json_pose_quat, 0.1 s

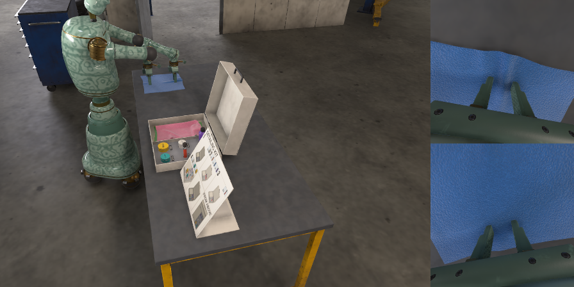R 374 61 13, -1 0 -100, -8 -100 0, 35. L 567 43 13, 0 0 -100, -8 -100 0, 34. Base. Camera 95 -2204 1160, 27 74 -61, 94 -33 1
{"right": {"position": [0.374, 0.061, 0.013], "rotation": [0.002, 0.999, -0.040, -0.005], "gripper": 0.035}, "left": {"position": [0.567, 0.043, 0.013], "rotation": [0.000, 0.999, -0.040, 0.000], "gripper": 0.034}, "base": [0.000, 0.000, 0.000]}

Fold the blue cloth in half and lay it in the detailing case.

{"right": {"position": [0.374, 0.058, 0.010], "rotation": [0.007, 0.999, -0.040, -0.009], "gripper": 0.024}, "left": {"position": [0.567, 0.044, 0.010], "rotation": [0.000, 0.999, -0.039, -0.002], "gripper": 0.025}}
